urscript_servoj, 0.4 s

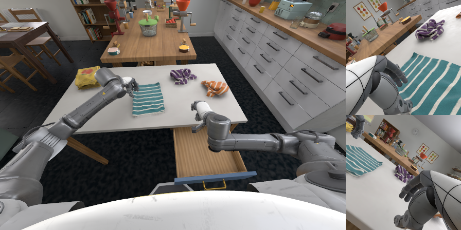R joints 28 54 -69 137 -16 -80 84, 519 -167 892, 39 3 -92, 92 8 39, 40, tips 14 23 134, 25 78 135, 7 79 135, -12 79 131. L joints 40 42 -40 103 36 -67 39, 716 192 900, 7 -9 -99, -96 27 -9, 39, tips 14 -23 134, 25 -78 135, 7 -79 135, -12 -79 131. Torso joints 722. Base. Camera 129 -7 1412, 60 -5 -80, -9 -100 0
servoj([0.4945, 0.9504, -1.2083, 2.3900, -0.2856, -1.3886, 1.4703]) # right
rq_move(157) # right
set_thumb([0.014, 0.023, 0.134]) # right
set_index([0.025, 0.078, 0.135]) # right
set_middle([0.007, 0.079, 0.135]) # right
set_ring([-0.012, 0.079, 0.131]) # right
servoj([0.6967, 0.7349, -0.6940, 1.8051, 0.6362, -1.1633, 0.6801]) # left
rq_move(158) # left
set_thumb([0.014, -0.023, 0.134]) # left
set_index([0.025, -0.078, 0.135]) # left
set_middle([0.007, -0.079, 0.135]) # left
set_ring([-0.012, -0.079, 0.131]) # left
set_torso([0.722])
set_base([0.000, 0.000, 0.0000])

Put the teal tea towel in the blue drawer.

servoj([0.6723, 0.8448, -1.1723, 2.2336, -0.0105, -1.3626, 1.4120]) # right
set_ring([-0.012, 0.080, 0.132]) # right
servoj([0.7078, 0.7046, -0.7030, 1.7463, 0.6105, -1.1707, 0.7101]) # left
rq_move(157) # left
set_middle([0.007, -0.078, 0.135]) # left
set_base([0.000, 0.000, 0.0001])
